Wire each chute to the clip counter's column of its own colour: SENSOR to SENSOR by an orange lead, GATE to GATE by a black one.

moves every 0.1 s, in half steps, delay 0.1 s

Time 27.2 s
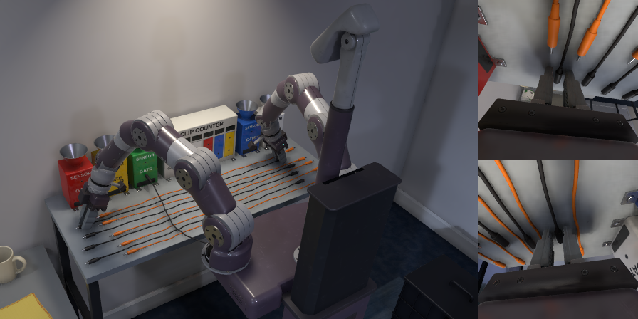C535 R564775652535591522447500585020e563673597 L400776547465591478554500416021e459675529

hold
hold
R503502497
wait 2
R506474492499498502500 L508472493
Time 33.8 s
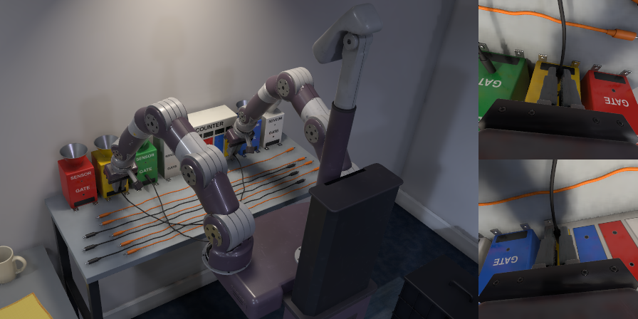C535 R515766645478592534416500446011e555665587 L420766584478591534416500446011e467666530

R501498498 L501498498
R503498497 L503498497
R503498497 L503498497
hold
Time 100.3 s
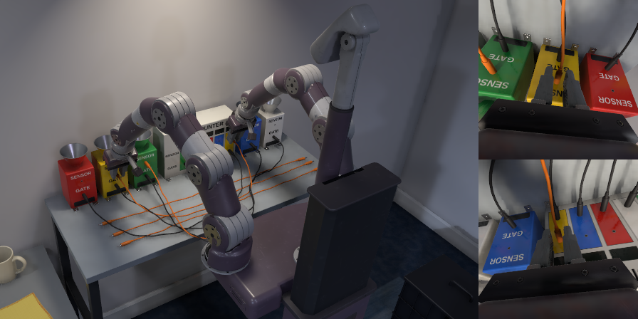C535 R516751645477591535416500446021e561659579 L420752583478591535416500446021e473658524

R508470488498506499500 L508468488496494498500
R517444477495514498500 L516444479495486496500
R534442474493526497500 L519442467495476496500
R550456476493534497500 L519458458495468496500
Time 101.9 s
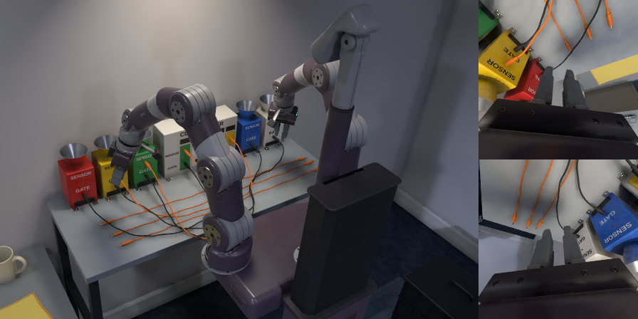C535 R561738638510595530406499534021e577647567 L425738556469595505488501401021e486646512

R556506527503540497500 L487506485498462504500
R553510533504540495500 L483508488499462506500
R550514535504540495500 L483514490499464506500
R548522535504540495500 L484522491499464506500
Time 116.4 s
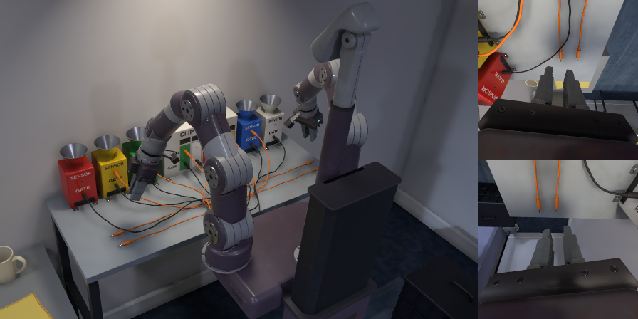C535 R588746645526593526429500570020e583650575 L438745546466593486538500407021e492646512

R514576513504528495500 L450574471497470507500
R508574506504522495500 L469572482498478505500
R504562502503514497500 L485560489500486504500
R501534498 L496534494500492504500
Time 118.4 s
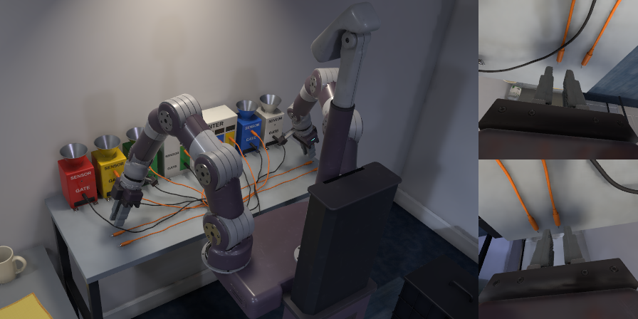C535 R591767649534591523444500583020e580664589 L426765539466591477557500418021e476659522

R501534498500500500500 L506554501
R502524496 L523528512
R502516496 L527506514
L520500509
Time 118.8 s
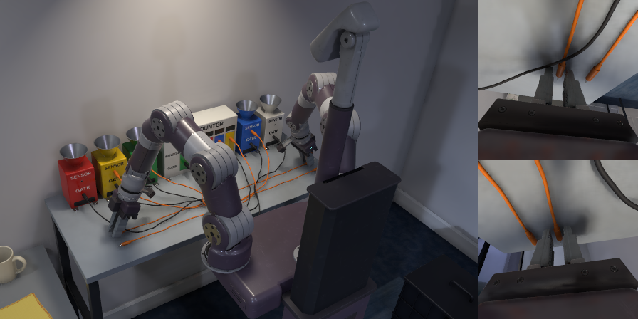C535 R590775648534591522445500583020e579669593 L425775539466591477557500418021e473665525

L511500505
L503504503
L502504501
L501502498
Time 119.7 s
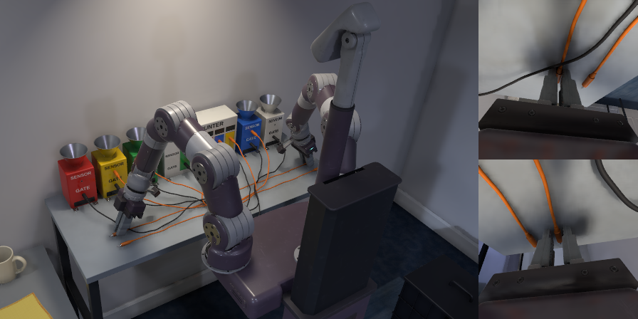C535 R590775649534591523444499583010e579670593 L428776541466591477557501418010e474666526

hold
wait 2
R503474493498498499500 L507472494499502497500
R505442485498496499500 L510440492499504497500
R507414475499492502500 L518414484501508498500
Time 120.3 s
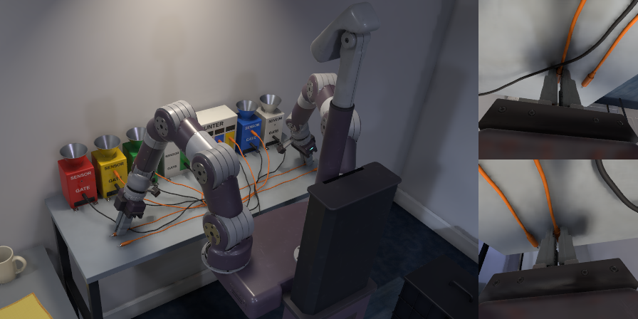C535 R590774648534591523444500583009e579668592 L428774540466591477556500417010e475664525

R513406462498488504500 L529406476501512498500
R518406451497484503500 L534406469502518496500
R520410445495480502500 L538412469502522496500
R520416445495474502500 L545418472501526494500
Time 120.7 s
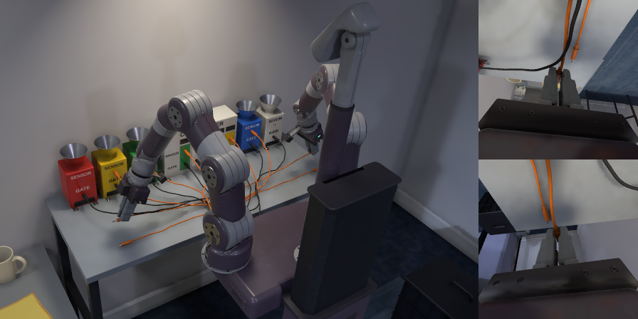C535 R593756641530592526437499578009e583654578 L434756536465592482548501412010e485651514

R518424449497470503500 L553426480501532494500
R515438463497468503500e512478453 L558440498501534494500e559462447
R510450478495466502500 L561452516501536494500
R504462491495464502500 L561464534501536494500
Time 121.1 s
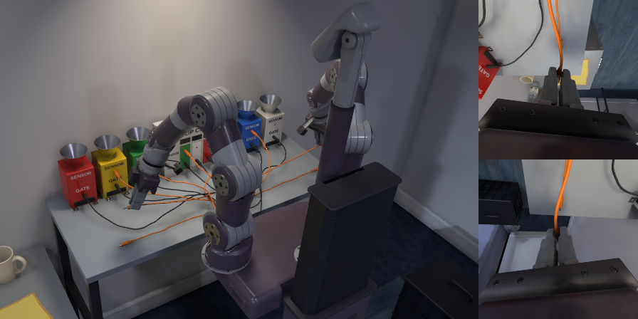C535 R596740631523593529422499563009e588644561 L444740533464593490528501404010e499641500

R500472500497464503500 L559474544501536494500
R496478509497464503500 L560478551501538494500
R495484515497464503500 L560484557501538494500
R494488519496464500500 L560490562501538494500
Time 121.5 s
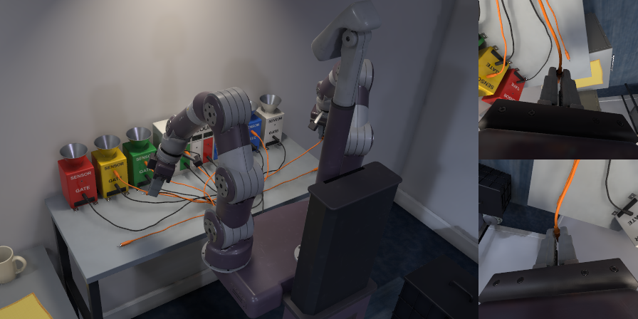C535 R596734631513594531409500540009e589641556 L457734541466594499502500400010e506638495

R492492523497464501500 L560492566501538494500
R490494526497464501500 L558494570500538496500
R490496528497466501500 L556498571500538496500
R487498529500466500500 L552500574502538496500
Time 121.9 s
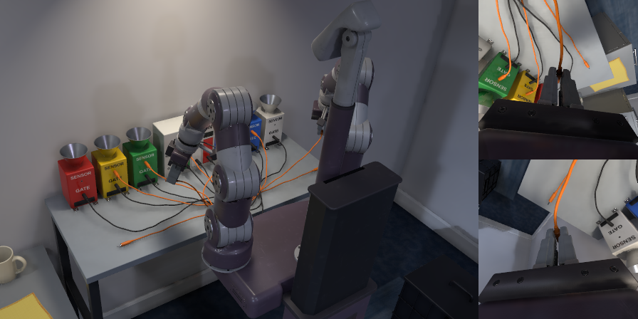C535 R594732636505595530401500515009e590641560 L469732555469595507475499403010e507638498

R483500532500464500500 L550502575502538496500
R481502533502464501500 L546504578501538498500
R478506539502464501500 L543508581503538499500
R474512543504464502500 L537514584504538502500
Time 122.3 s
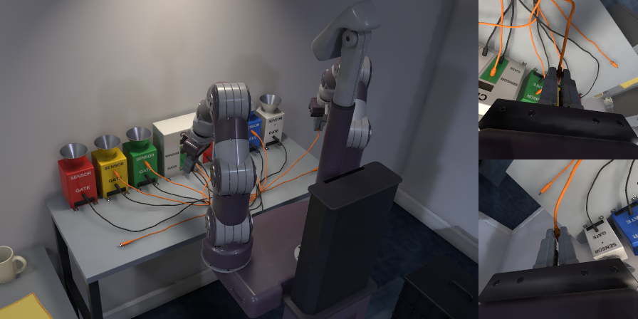C535 R591733643497595530401500489009e591643566 L480733571474595514450499413010e507640507

R469518550505466502500 L529520587505536502500
R464526556509466504500 L517528593507536503500
R459532563511468505500 L508534595508536506500
R455534565511470505500 L497536595510532507500
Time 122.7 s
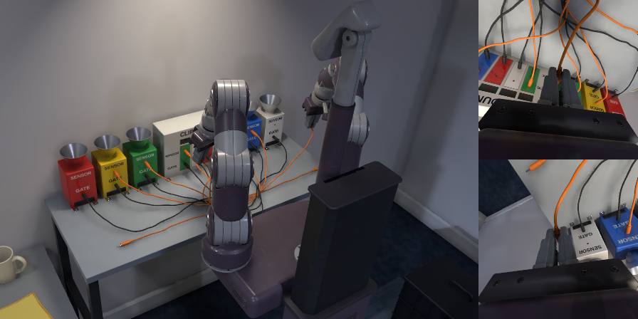C535 R585737653488595530407500464009e591648576 L486737590477595523429499429010e507644520

R456536564511476505500 L489536589511526505500
R462530555511484505500 L481532572511518505500
R470522542509490504500 L479526552509512504500
R484512521 L486512527
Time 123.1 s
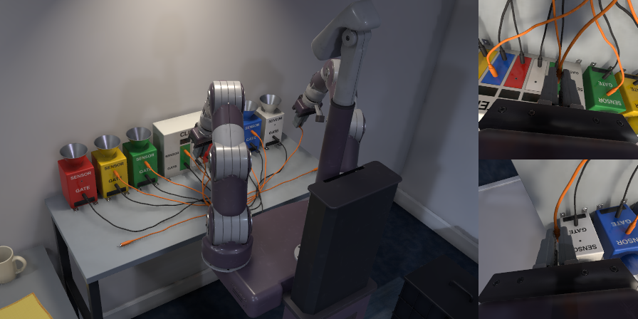C535 R576745667480592533415500448009e589656588 L484745608478592532417500444010e505652533

L495502506504502502500
hold
hold
hold
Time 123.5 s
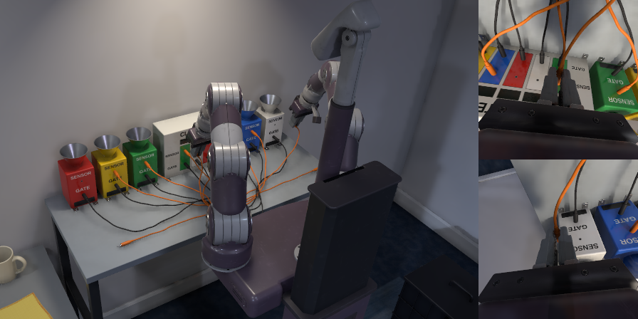C535 R574746670478591535416500446009e588659591 L483747612478591535416500446010e504654536

hold
hold
R499496497
hold
hold
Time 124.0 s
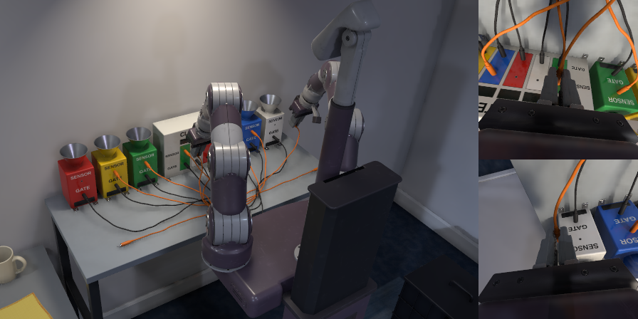C535 R574746670478591535416500446009e588659591 L483747612478591535416500446010e504654536

L499500497
hold
hold
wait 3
R478504486e491508491 L517504512e507518508
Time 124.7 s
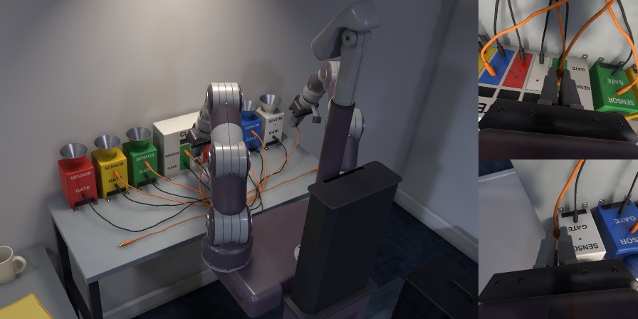C535 R574746670478591535416500446009e588659591 L482747612478591535416500446010e504654536

R456510476 L534510526
R453518479 L534516533
R461518489 L524518530
R471518500 L508518526
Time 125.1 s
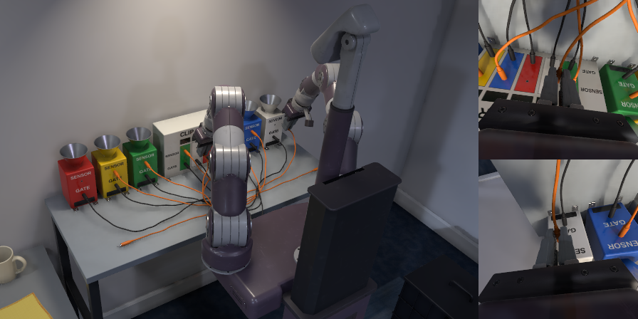C535 R567749667478591535416501446009e585660589 L488750618477591534416500446010e506658539

R480510511 L497510521
R486504511 L492502514
R491498511 L491500509
R492496507 L492498507
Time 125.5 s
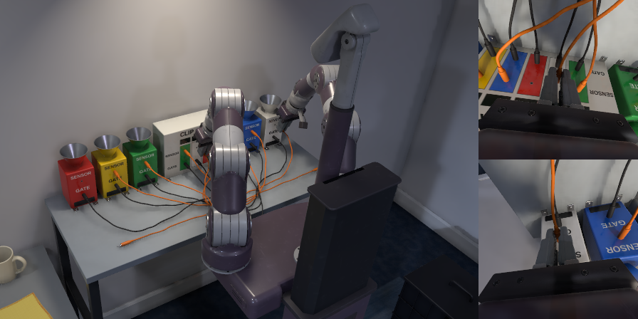C535 R563752670478591535416500446009e583662592 L488752622478591535416500446010e506662543

R492498507 L492498507
R491498511 L491498511
R491498511 L490498513
R493498510 L491498511
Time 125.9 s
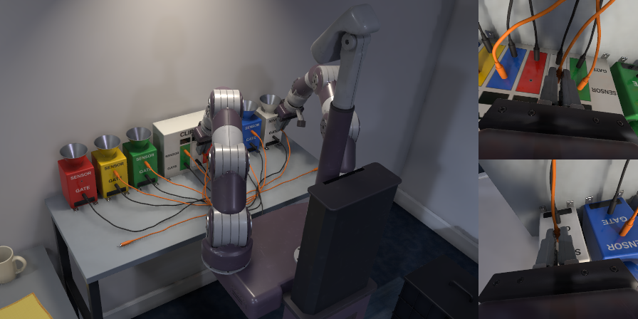C535 R561752672478591534416500446009e582663593 L486752624478591534416500446010e505664545

R494498508
R497498503502500501500
hold
hold
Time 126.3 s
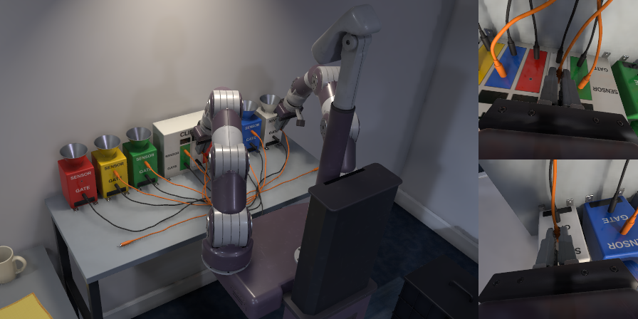C535 R561752672478591534416500446009e582664594 L486752625478591534416500446010e505665546

R492496512 L491498511
R487496520 L487496520
R486496522 L486496522
R486496522 L486496522
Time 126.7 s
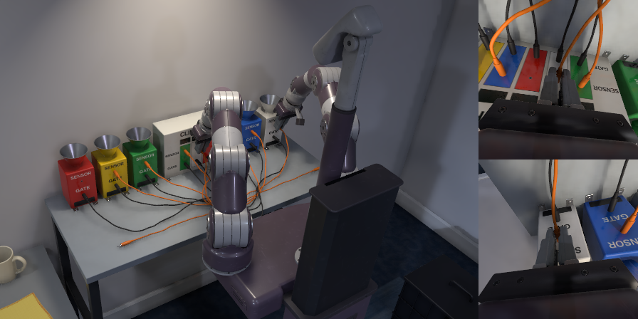C535 R560751674478592533416500446009e581665595 L485752626478592533416499446010e504666547

hold
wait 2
L491496516
R494498508 L494498508
R499498502 L499498502
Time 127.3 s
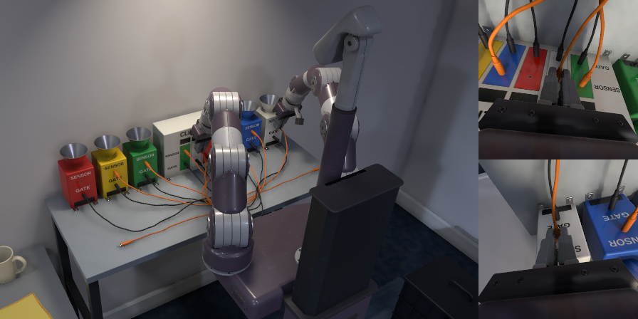C535 R560752674478592533416500446009e581666596 L485752626478592533416499446010e504667548

R501498498 L501500498
R502498496 L502498496
L502498496
R502498496
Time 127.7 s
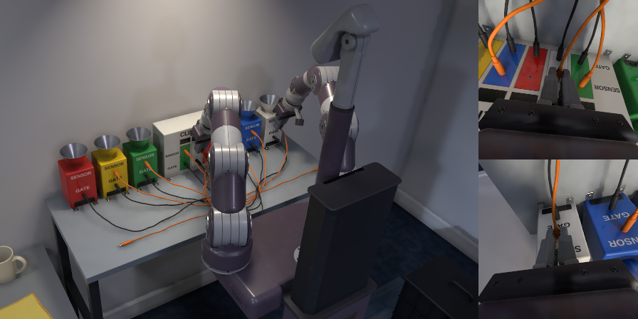C535 R560752674478591535416500446009e581665595 L485752626478591535416500446010e504665546

hold
hold
R502498496500500500511 L502498496500500500510
hold
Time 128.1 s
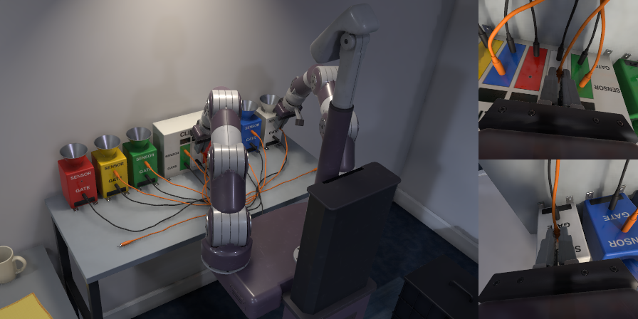C535 R560752674478591535416500446009e581664594 L485752626477591535416500446010e505665546

hold
hold
R501482492498504499500 L502482490499496497500
R506452481496510498500 L510454483497490497500
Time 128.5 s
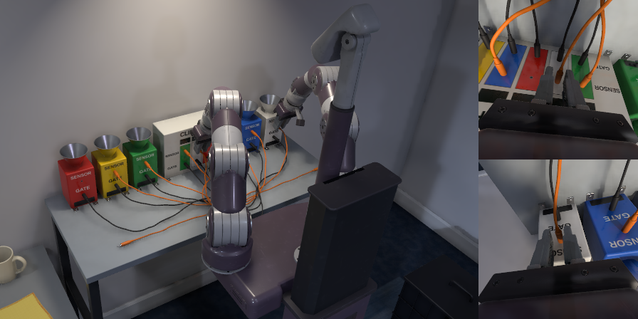C535 R560752673477591535416500446020e582664594 L486752626477591535416500446020e505665546

R520438465495520496500 L513440457495480496500
R534448448494530495500 L506448424495470496500
R544464436493534497500 L497464400495464496500
R548478436495534498500 L489478388495464498500
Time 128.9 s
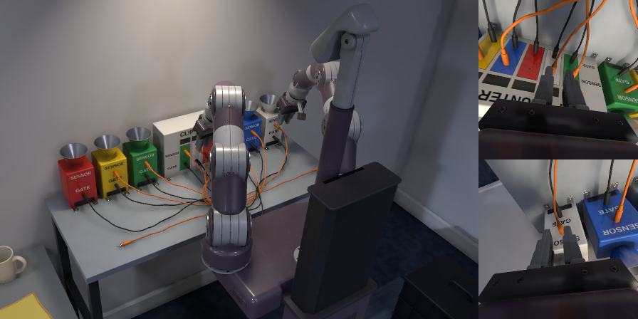C535 R564742667484592535409500458020e583657587 L487742617476592529424501435020e507657539

R550486437495534498500 L484486383493464497500
R552490438495534498500 L482490383494466495500
R553490436495534498500 L481492382495464496500
R552490438494532499500 L477492380497464497500
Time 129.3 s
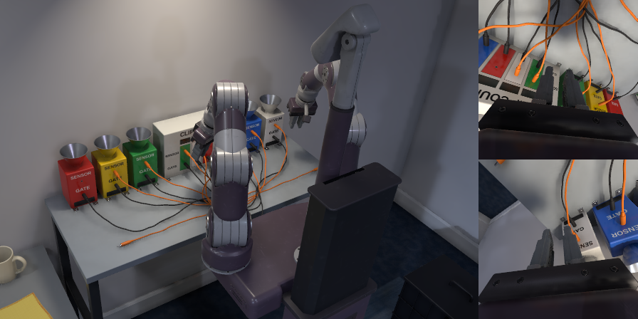C535 R575739654493594535402500482020e585650576 L484739594472594520443501418020e507648524

R550492441494534499500 L474492383496464498500
R548496447496536498500 L466496384496462498500
R543498453496538498500 L460498390496460498500
R540498461498538499500 L453500395496460498500e499484449
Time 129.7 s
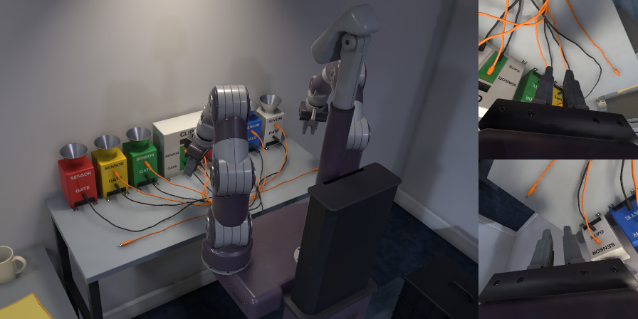C535 R585738642501595532400499506020e588646566 L479738570470595512466501406020e507643508

R535500470501538498500 L446500406497460501500
R530504478501538498500 L441504417498460504500
R524506486501538498500 L434506427498460504500
R518508495503538497500 L430506436498460504500
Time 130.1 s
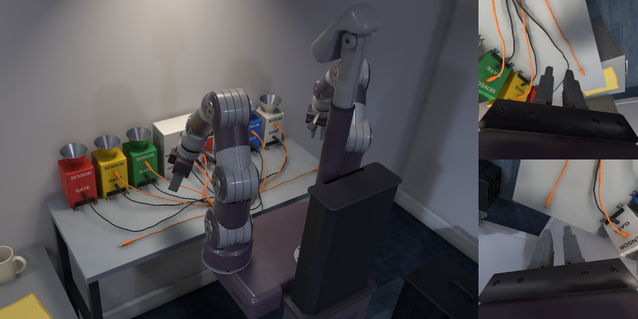C535 R593738636510595531406499533020e589644562 L468738551468595503494501400020e506640499

R514512504504538495500 L425510442498460505500
R509516509504538495500 L422516450497460507500
R508526510504538495500 L423526457497460507500
R509538509504538495500 L427540458496460509500
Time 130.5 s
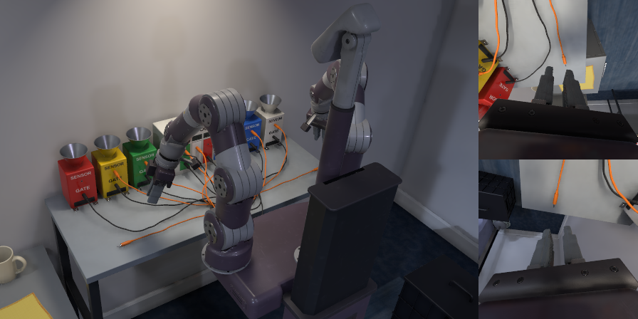C535 R596741636521593529418500558020e588646565 L452741539467594493522501403020e502642500

R507556508504536495500 L436556462496462509500
R506576507504534495500 L446574469497464507500
R505580504503526497500 L463578479498470505500
R502574501503518499500 L480572487498480505500
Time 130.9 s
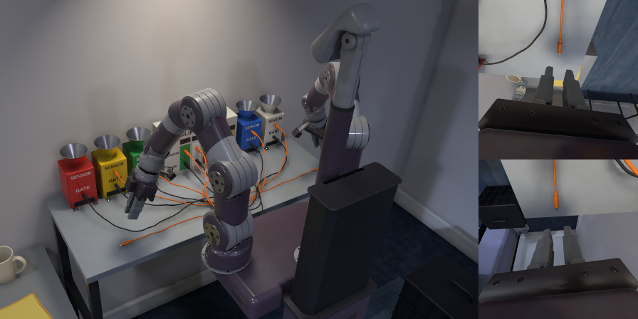C535 R597752639531592524437501577020e585653575 L438752531467592481548500413020e490648509

R501550498503510499500 L492548494500490504500
L500522496
R499502497
hold
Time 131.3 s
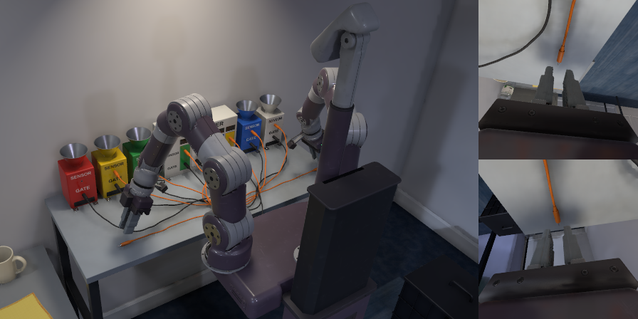C535 R598764639534591522444500583020e584659581 L436763530467592477557500418020e483654515

hold
R500522500 L500524500
R501546498 L501550498
R501548498 L501554498
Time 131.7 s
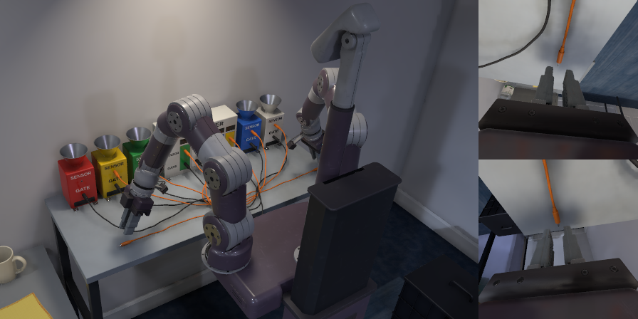C535 R597765639534591523444500583020e584660582 L436765530467591477557500418020e483656516

R499538497 L501542498500500500500
R500528496 L502530496
R502520496 L501520498
R501508498 L501510498
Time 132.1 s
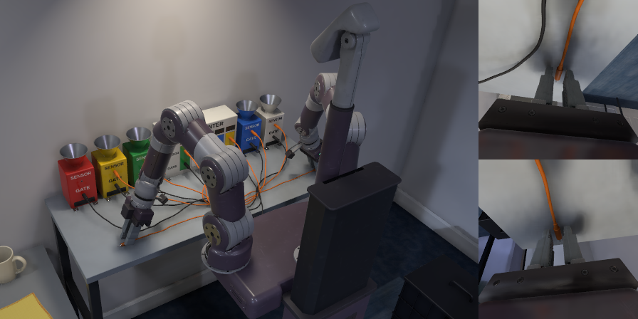C535 R597775639534591523444500583020e583666586 L436775530467591477557500418020e479662519

R501502498
hold
hold
R501502498500500500480 L501504498498500499480
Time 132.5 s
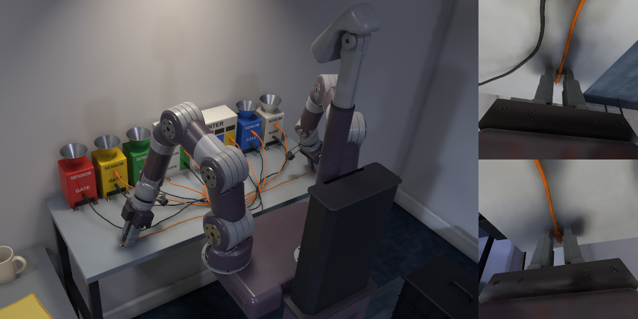C535 R597775639534591523444500583020e583667586 L436776530466591477557501418020e479663520

hold
hold
L502504496500500500500
hold
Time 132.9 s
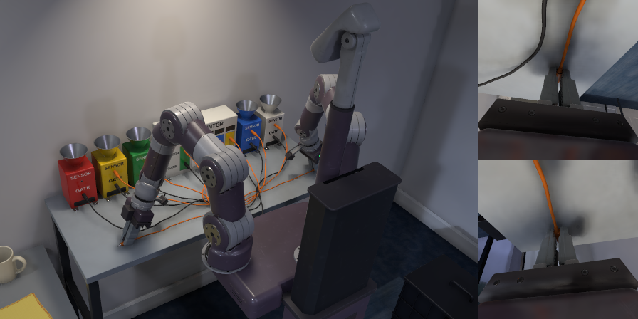C535 R597775639534591523444499583009e583667586 L435776530466591477557500418010e479663520

hold
R501470494 L504472495
R500438491498496499500 L508436497498504499500
R495408491499490502500 L512406499501510498500
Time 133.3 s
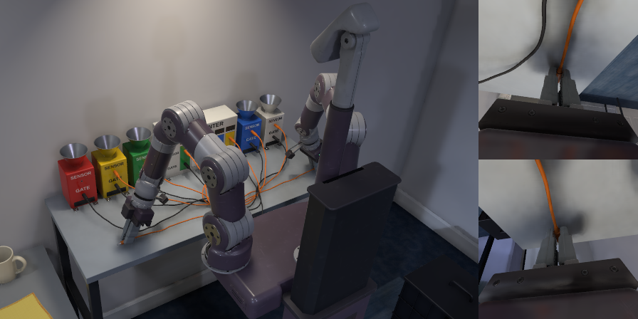C535 R597772639534591523443500582009e583666585 L436772530466591477556500417010e480662519

R492396488498484504500 L513394499502516496500
R489392486497478503500 L514392504502524495500
R482396487494472504500 L513396506501530494500
R470412484494466504500 L506414507501534494500
